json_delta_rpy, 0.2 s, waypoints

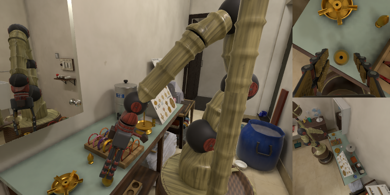R 338 193 81, 32 20 -93, 52 -85 0, 56. Base. Camera 8 547 501, 42 -86 -29, -89 -45 2

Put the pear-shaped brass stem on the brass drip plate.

{"arm": {"position": {"x": 4.5, "y": 3.1, "z": -13.9}, "rotation": {"roll": 0.1, "pitch": -0.2, "yaw": 0.0}}}
